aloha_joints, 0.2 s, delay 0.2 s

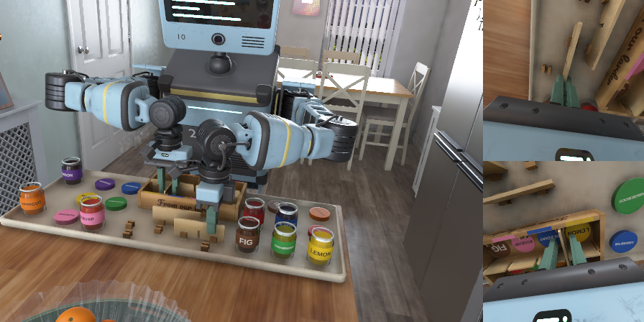R joints 129 23 -93 108 -81 88 -96, 442 -48 950, 0 0 -100, 1 -100 0, 24. L joints 121 22 -86 82 91 -95 -30, 568 100 944, 0 0 -100, -100 0 0, 3. Torso joints 378. Base. Camera 1264 258 1409, -91 -14 -39, -18 98 7
[2.120, 0.384, -1.503, 1.427, 1.595, -1.660, -0.523, 0.03, 2.249, 0.395, -1.615, 1.880, -1.419, 1.540, -1.670, 0.22, 0.378, 0.000, 0.000, 0.000]

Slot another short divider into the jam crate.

[2.199, 0.395, -1.493, 1.437, 1.664, -1.712, -0.460, 0.00, 2.303, 0.406, -1.575, 1.854, -1.354, 1.590, -1.625, 0.22, 0.378, 0.000, 0.000, 0.000]
